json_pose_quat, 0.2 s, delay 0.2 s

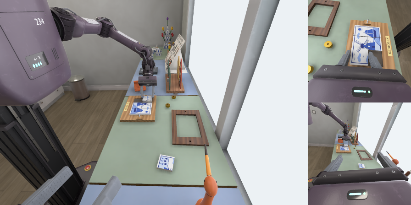R 364 -301 249, 33 94 -7, 91 -29 29, 110. L 398 317 48, 0 -72 -69, -100 1 0, 56. Base. Camera 494 -423 482, -6 84 -54, 100 5 -4
{"right": {"position": [0.364, -0.301, 0.249], "rotation": [0.311, -0.528, -0.506, -0.607], "gripper": 0.110}, "left": {"position": [0.398, 0.317, 0.048], "rotation": [0.278, 0.649, -0.652, 0.276], "gripper": 0.056}, "base": [0.000, 0.000, 0.000]}

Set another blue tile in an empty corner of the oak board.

{"left": {"position": [0.398, 0.315, 0.041], "gripper": 0.049}}
